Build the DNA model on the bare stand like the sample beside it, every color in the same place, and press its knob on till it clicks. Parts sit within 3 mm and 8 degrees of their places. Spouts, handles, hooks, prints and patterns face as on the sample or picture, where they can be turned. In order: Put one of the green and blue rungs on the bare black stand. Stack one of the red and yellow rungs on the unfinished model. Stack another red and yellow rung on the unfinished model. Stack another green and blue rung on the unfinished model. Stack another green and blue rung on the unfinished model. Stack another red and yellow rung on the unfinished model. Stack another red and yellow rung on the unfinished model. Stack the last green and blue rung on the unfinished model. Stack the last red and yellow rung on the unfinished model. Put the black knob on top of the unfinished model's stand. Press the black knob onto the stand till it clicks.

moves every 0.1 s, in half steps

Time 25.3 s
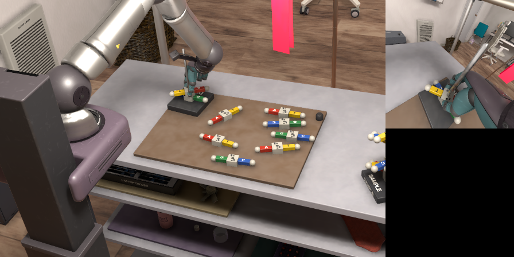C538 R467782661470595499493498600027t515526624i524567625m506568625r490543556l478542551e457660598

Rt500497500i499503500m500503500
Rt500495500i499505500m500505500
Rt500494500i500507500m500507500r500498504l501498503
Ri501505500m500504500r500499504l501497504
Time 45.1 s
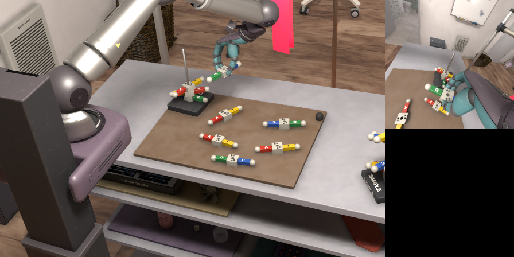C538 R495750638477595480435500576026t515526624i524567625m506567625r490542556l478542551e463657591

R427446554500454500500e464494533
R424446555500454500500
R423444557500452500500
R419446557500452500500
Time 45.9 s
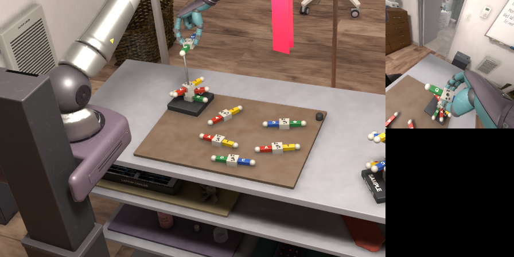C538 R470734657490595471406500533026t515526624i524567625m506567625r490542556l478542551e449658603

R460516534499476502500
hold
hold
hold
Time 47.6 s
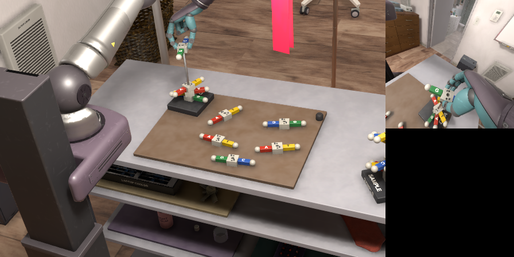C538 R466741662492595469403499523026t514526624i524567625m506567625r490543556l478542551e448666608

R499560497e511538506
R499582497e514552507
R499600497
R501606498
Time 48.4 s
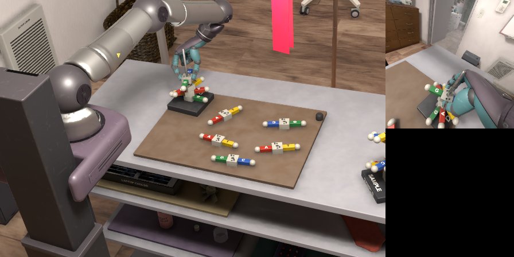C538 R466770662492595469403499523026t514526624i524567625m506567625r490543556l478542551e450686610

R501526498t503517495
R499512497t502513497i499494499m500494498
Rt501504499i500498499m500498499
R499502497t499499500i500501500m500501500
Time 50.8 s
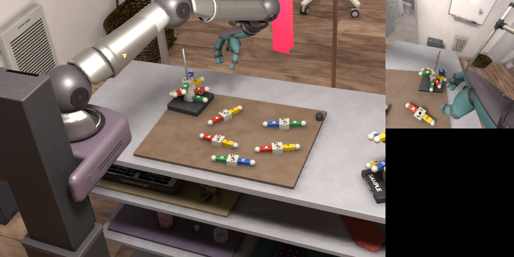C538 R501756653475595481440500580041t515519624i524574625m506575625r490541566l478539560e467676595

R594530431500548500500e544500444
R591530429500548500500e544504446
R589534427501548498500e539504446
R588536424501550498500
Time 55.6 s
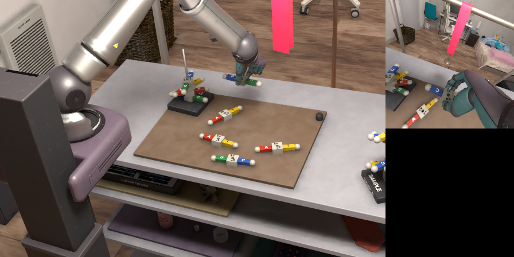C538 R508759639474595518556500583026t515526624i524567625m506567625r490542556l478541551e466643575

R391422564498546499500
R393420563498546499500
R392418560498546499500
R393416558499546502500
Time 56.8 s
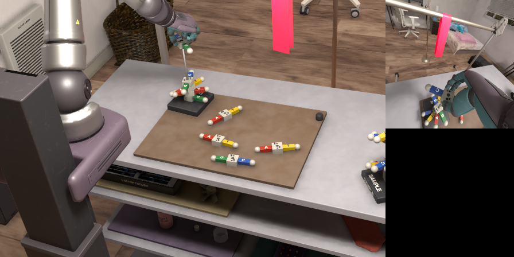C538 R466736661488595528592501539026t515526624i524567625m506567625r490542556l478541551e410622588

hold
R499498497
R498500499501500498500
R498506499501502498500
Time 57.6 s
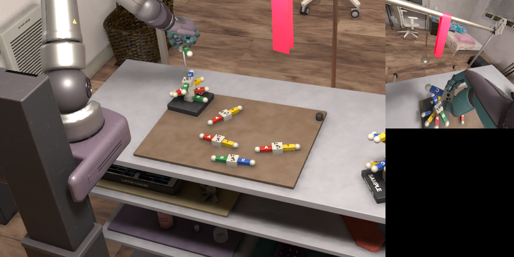C538 R466739661490595529592499538026t515526624i524567625m506567625r490542556l478541551e405625593

R501538496
R499568497500500500500
R501600498
R501622498
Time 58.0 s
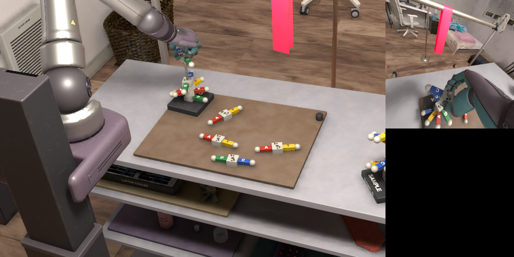C538 R466751661489595528592499538026t515526624i524567625m506567625r490542556l478541551e401633601

R501624498e456628588
R501596498e461604564
R499560497e473570539
R501528498e489536519
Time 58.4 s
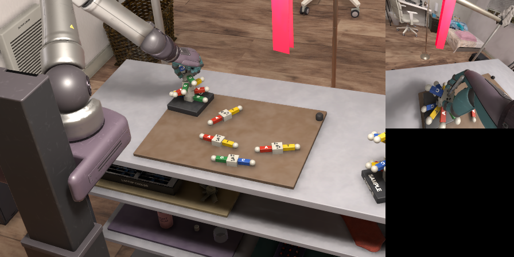C538 R466766661490595528592499538026t514526624i524567625m506567625r490542556l478541551e394650613

R501512498t502513497i499493499m500493498r500501500l500501500
R501506498t501504499i500498499m500498499l500501500
R501504498t500499500i500501500m500501500r500499500l500499500
Rt500497500i500503500m500503500r500499500l500499500
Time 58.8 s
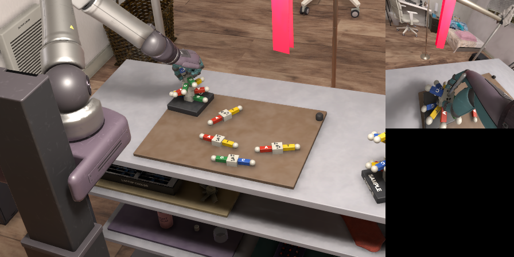C538 R466768661490595529592499538029t514524624i524568625m506569625r490542556l478541551e394653614

Rt500495500i500505500m500505500
Rt501494500i500507500m500507500r500499504l501499503
Rt501496500i500505500m500504500
Ri500502500r500499507l501499506
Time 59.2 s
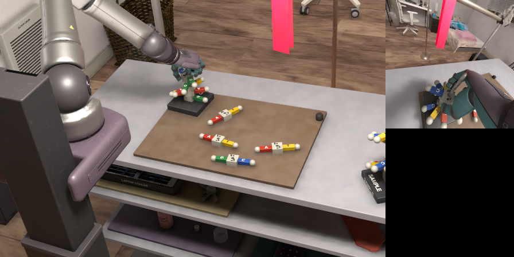C538 R466768661490595528592499538041t515519624i524575625m506575625r490541560l479540554e394653614

hold
Rr500500504
R501500496l500500502
R504500495r500500502l500500502
hold
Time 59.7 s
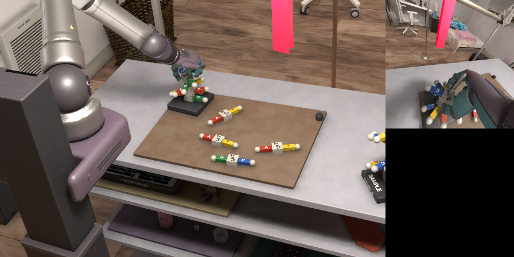C538 R466768661490595528592499538041t515519624i524574625m506575625r490541565l479539558e394653614

R504500495
hold
hold
hold
R504472489500504500500
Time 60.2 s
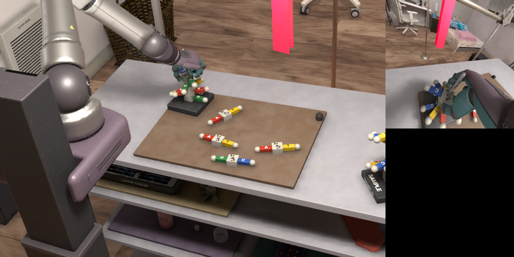C538 R467768661490595528592499538041t515519624i524574625m506575625r490540566l479539559e394653614

R508446479500512500500
R517432455502524501500
R525440434504536501500
R533462418504544501500
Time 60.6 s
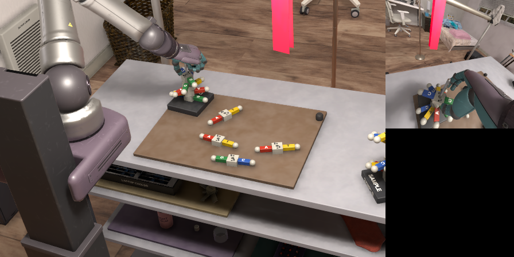C538 R469760655493595530596499528041t515519624i524574625m506575625r490540566l479539559e394645609

R537480413504548501500
R540494415504550501500
R543502418504550501500
R546508423504550500500
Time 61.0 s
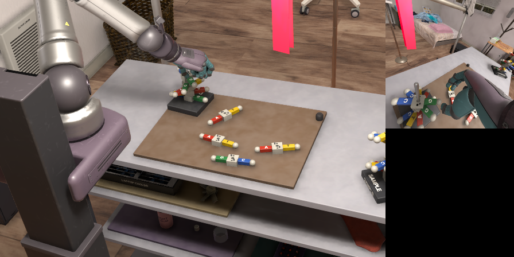C538 R475757642501594533600499501041t515519624i524574625m506575625r490540566l479539559e391643608

R548510428504550500500
R549512433504550500500
R550514435504550500500
R553518439503550499500
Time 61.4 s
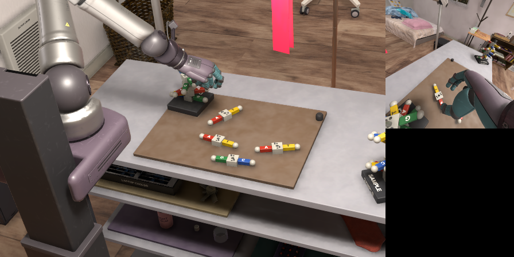C538 R484759631510593534596499473041t515519624i524574625m506575625r490540566l479539559e392647611

R554518441503550499500
R553520445503550499500
R553518445503550497500
R553520445503548497500e538532518
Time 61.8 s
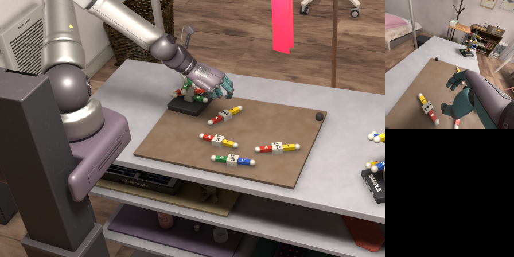C538 R493763622520593531585499447041t515519624i524574625m506575625r490540566l479539559e396653614

R555520446503548497500e545532517
R554522448503548497500
R556524448503550497500
R554524448503550497500
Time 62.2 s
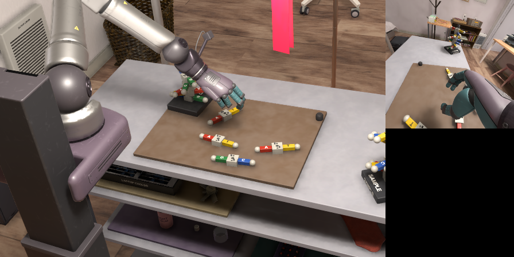C538 R502766613530592526567499425041t515519624i524574625m506575625r490540566l479539559e403658617

R556526446503550497500
R556526446503550497500
R559528445503550497500
R559528445501548496500
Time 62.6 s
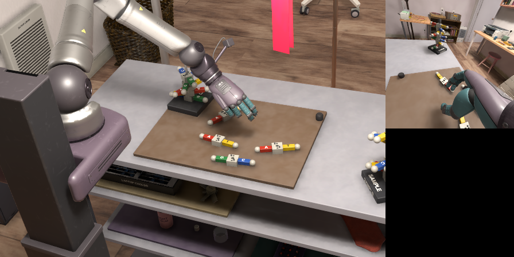C538 R511771605538591518543500410041t515519624i524574625m506575625r490540566l479539559e413665619

R562530444501548496500
R562532442501548496500
R564536443501550496500
R562544444501548496500
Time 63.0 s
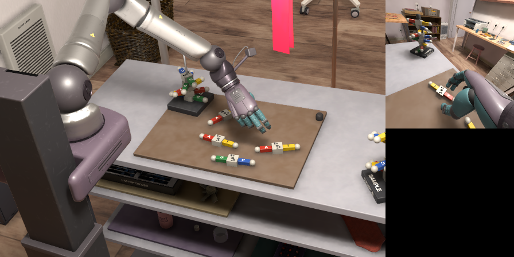C538 R522776595544590507516500401041t515519624i524574625m506575625r490540566l479539559e425674619

R555550450501544496500
R537540465501530498500
hold
hold
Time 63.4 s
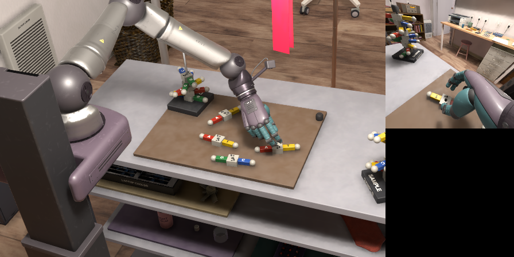C538 R529783589545589498497500400041t515519624i524574625m506575625r490540566l479539559e435683617

hold
hold
R501500498
R501510498
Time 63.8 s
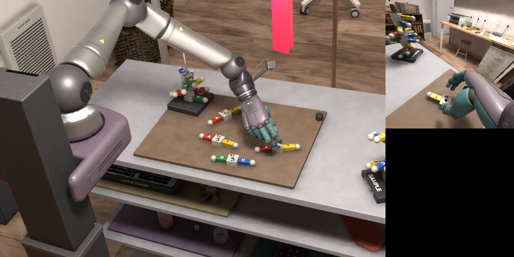C538 R529783589545589498496500400041t515519624i524574625m506575625r490540566l479539559e435683617

R502530501
R500546500
R500550500
R501540498t500505500i500496500m500495500
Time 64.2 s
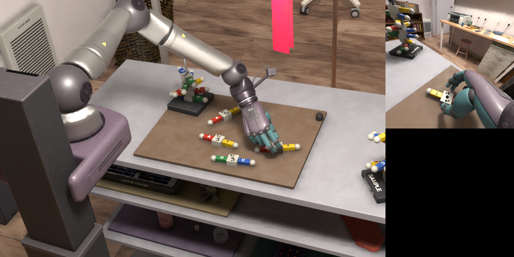C538 R529790589545589498496500400041t515519624i524574625m506574625r490540566l479539559e437688617

R501528498
R499516497i500496500m500495500
R498508499t500503500i500496500m500495500
Rt500503500i500496500m500495500
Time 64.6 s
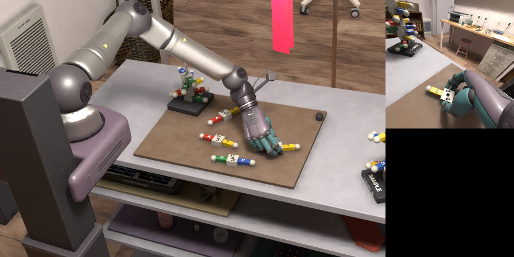C538 R529793589545589498496500400030t515524624i524569625m506568626r490540566l479539559e437691617

R500500500t500503500i500496500m500495500
Rt500499500i500495500m500500499
Rt500503500i499499500m500498499
Rt500511498i499497499m500495498r500500498l500500499
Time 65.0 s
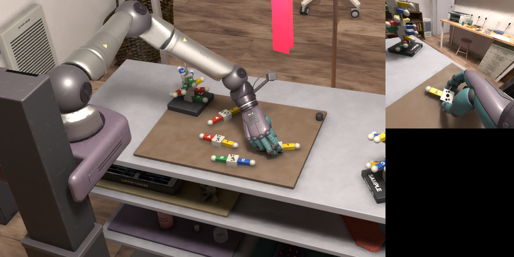C538 R529793589545589498496500400029t515523625i524567626m506567625r490540566l479539559e437691617

Rt501518495i499495498m500492497r500500497l501500497
Rt501518495i499493498m500492497
R498500499t501518495i499492498m500490497r500500497
Rt501517496r499500497l500500498
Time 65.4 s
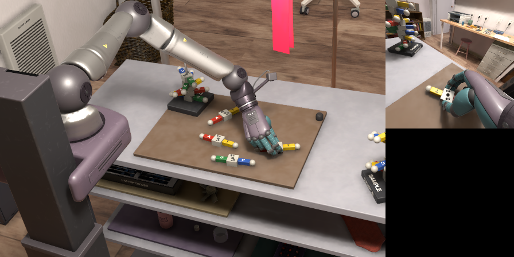C538 R529793589545589498496500400026t515525624i524567625m506566625r491540562l479539556e437691617

Rl500500498
Rr500500497l500500498
Rl500501498
Rr500501497l500501498
R498496499
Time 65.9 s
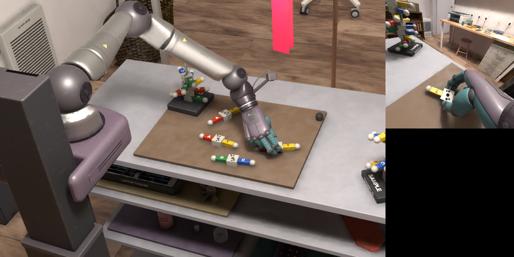C538 R529793589545589498496500400026t515525624i524567625m507566625r490541558l478540553e437691617

R496478500l500501498e500480500
R492454505500498500500
R484432513500486500500r500501499
R473422520500472500500
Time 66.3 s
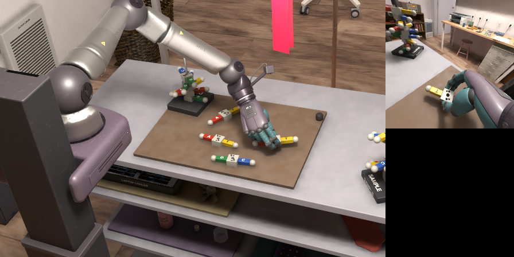C538 R528786591545589500500500400026t515525624i524567625m507566625r490542557l478541552e435686618

R467424526500460500500
R463430531500454500500r500501499l500501499
R461436535500452500500
R459442536500452500500
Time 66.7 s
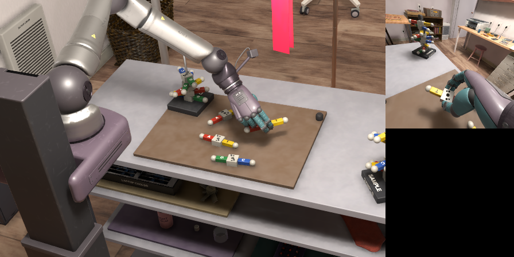C538 R522774596544589511525500403026t515525624i524567625m507566625r490542556l478542551e425673619

R459446536500452500500
R459450536500452500500
R461454537501452498500
R461456537501452498500
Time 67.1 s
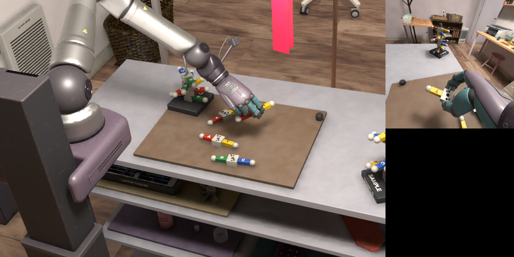C538 R515766603539589523551500414026t515525624i524567625m507566625r490543556l478542551e414663618

R463458537500450500500
R463458537500450500500
R465460536500450500500
R464462538500452500500
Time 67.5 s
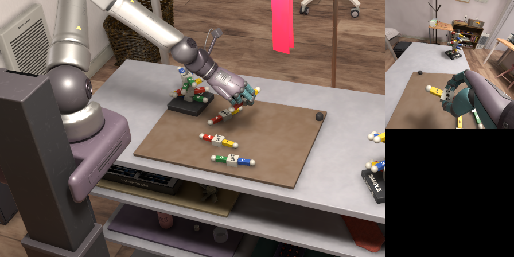C538 R509760610531589533573500431026t515525624i524566625m507566625r490543556l478542551e408655615

R466464539500452500500
R466464539500452500500
R466464539500450500500
R468464539502450501500
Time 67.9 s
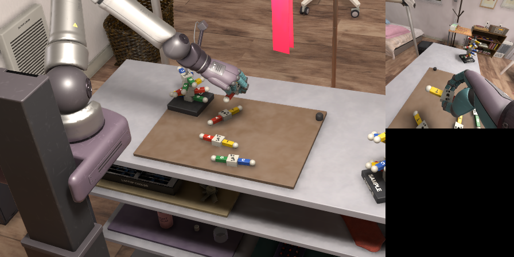C538 R503754617521589540589500454026t515525624i524566625m507566625r490543556l478542551e405647611

R468466539502450501500e502454473
R470466540502452501500e506456472
R469466542500452500500e509456469
R469466544500452500500e515454465
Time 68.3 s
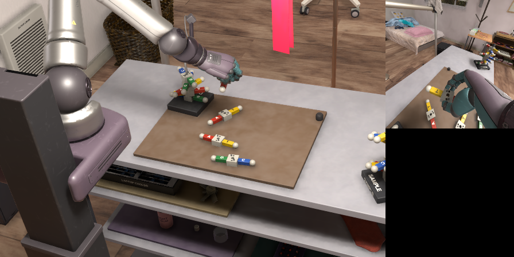C538 R497748624509589544598500480026t515525624i524566625m507566625r490543556l478542551e405639606

R469466544500450500500
R469468542500450500500
R469468544502450501500
R470468546502452501500
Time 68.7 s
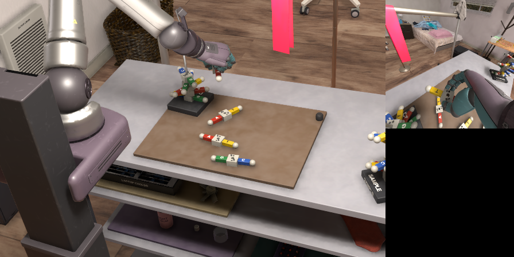C538 R491743632497589545600500508026t515525624i524566625m507566625r490543556l478542551e409632600

R469468548502452501500
R467468548500450500500e529468462
R467468549500450500500
R465468549500450500500
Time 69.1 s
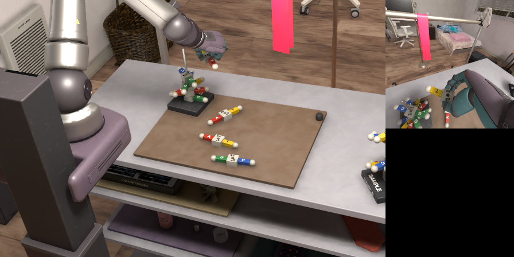C538 R485738640484589542594500535026t515525624i524566625m507566625r490543556l478542551e414626594

R464470551500452500500
R461470552502452501500
R459474553500452500500
R456476556500450500500
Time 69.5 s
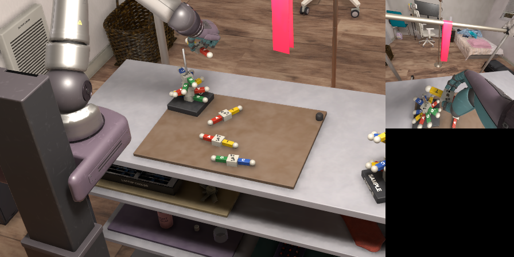C538 R479734649474589536581500559026t515525624i524566625m507566625r490543556l478542551e418623589

R451482556500450500500
R449492558500450500500e506516517
R450510554502452501500i500493499m499490496
R454526549500454500500
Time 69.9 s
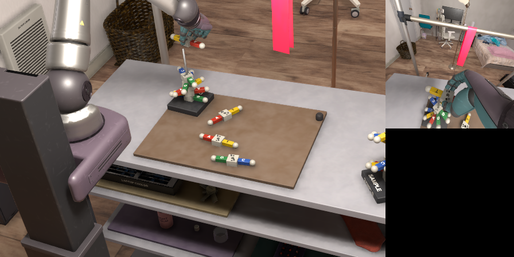C538 R470733658465589528561500579026t515525624i524567625m506566625r490543556l478542551e419625591

R469526531499468502500
R484516515
R495504502502494501500
hold
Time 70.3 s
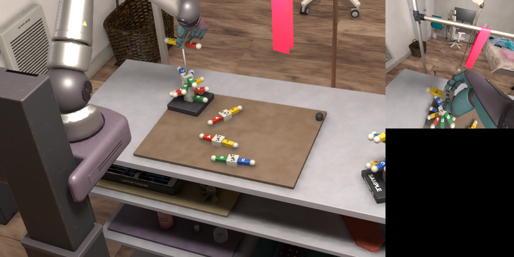C538 R467736661461589523552500586026t515525624i525566626m506566625r490543556l478542551e421629594

hold
hold
hold
R499504497
R498510495503500499500
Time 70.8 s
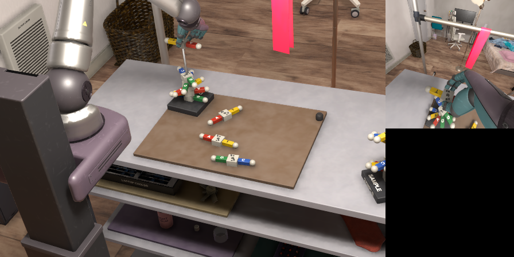C538 R467737661461589524552500586026t515525624i525566626m506566625r490543556l478542551e422629594

R498516495
R500520496
R501528498
R501538498
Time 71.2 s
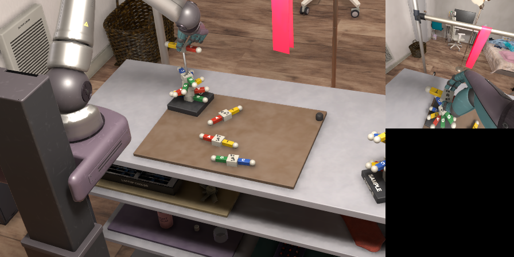C538 R467741661462589525552499586026t515525624i525566626m506566625r490543556l478542551e423630596

R501560498
R501580498
R499596497
R499598497
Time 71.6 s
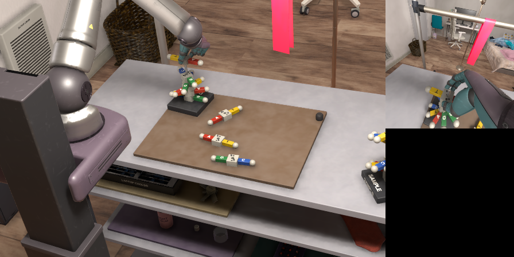C538 R467754661462589524552499586026t515525624i525566626m506566625r490543556l478542551e426637601

R499576497
R499550497
R501524498
R499512497t501513497i499495498m500492497
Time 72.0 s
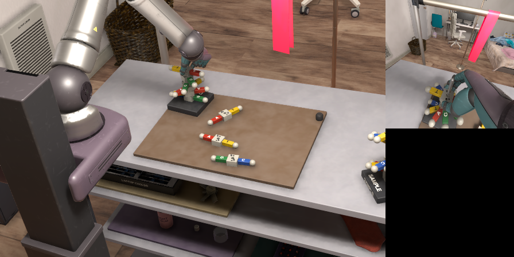C538 R467762661462589525552499586026t515525624i525566626m506566625r490543556l478542551e430645605

R501506498t500504499i500498499m500497499
Rt500499500i500501500m500501500
Rt500497500i500503500m500503500
Rt500496500i500505500m500505500
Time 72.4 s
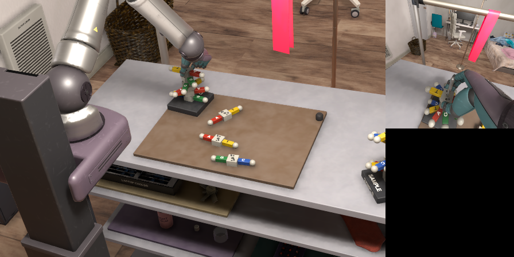C538 R467763661462589525552499586031t515522624i525568625m506568625r490543556l478542551e430645606

Rt500494500i500509500m500509500r500500503l501498503
Rt500497500i499506500m500506500r500499504l501497505
Rr500498507l501498506
Ri499500500r500499504
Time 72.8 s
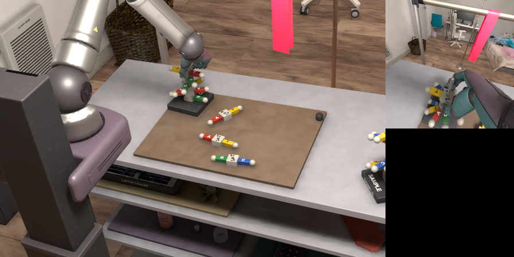C538 R467763661462589525552499586041t515519624i524575625m506575625r490541561l479539556e430645606

R502484494r500500504l500500504e494494498
R509458488r500500502l500499502e490474486
R529442468501500498500r500500502l500500502e496464475
R558444441499500497500r500500502
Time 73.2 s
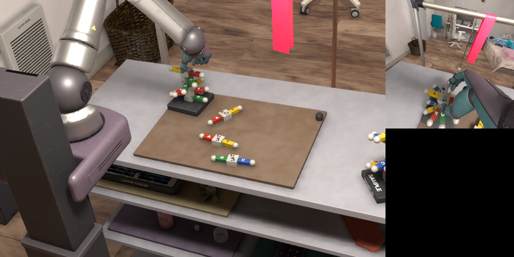C538 R469757659462589525552498586041t515519624i524575625m506575625r490541564l478539559e429642604

R576472411496500494500r500500502
R580504393494500493500r500499501
R568534382494500493500r500499501
R548556377494500493500
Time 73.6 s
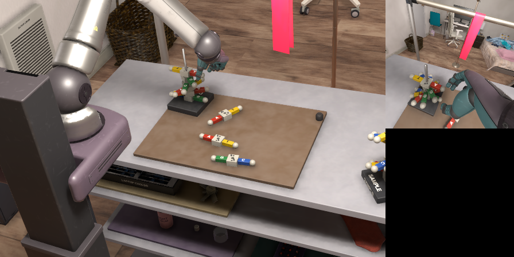C538 R482758642466591522552499586041t515519624i524575625m506575625r490540566l478539559e435641600

R530568375495502492500
R518574372495502492500
R514574371493502491500e555552501
R512574370493500491500e557558502
